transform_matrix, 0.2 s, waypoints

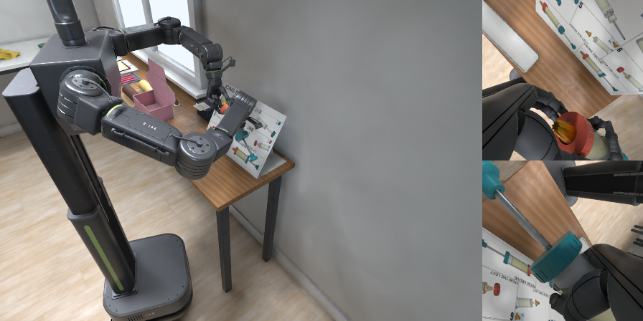R 532 -25 1112, 52 64 -57, -79 9 -61, 0, tips 14 31 101, 17 47 103, 4 35 98, -10 40 100, -23 54 91. L 488 21 1184, 28 -78 -56, 32 -47 82, 47, tips 11 -7 105, 20 -67 106, 4 -66 106, -9 -35 47, -18 -35 43. Base. Camera 283 -918 1725, 21 74 -64, 96 -27 0
right matrix: 0.338 -0.787 0.516 0.532 -0.766 0.089 0.637 -0.025 -0.547 -0.610 -0.573 1.112; gripper: 0.000; thumb: 0.014 0.031 0.101; index: 0.017 0.047 0.103; middle: 0.004 0.035 0.098; ring: -0.010 0.040 0.100; little: -0.023 0.054 0.091
left matrix: 0.905 0.318 0.283 0.488 0.410 -0.474 -0.779 0.021 -0.114 0.821 -0.559 1.184; gripper: 0.047; thumb: 0.011 -0.007 0.105; index: 0.020 -0.067 0.106; middle: 0.004 -0.066 0.106; ring: -0.009 -0.035 0.047; little: -0.018 -0.035 0.043
base: 0.000 0.000 0.000

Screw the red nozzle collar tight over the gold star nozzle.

right matrix: 0.346 -0.785 0.515 0.531 -0.764 0.083 0.640 -0.025 -0.545 -0.614 -0.571 1.112; thumb: 0.012 0.051 0.093; index: 0.017 0.038 0.101; middle: 0.004 0.034 0.098; ring: -0.010 0.039 0.100; little: -0.023 0.053 0.091
left matrix: 0.923 0.262 0.282 0.488 0.380 -0.495 -0.782 0.020 -0.065 0.829 -0.556 1.186; gripper: 0.049; thumb: 0.012 -0.005 0.105; index: 0.020 -0.068 0.106; middle: 0.005 -0.066 0.105; ring: -0.009 -0.034 0.047
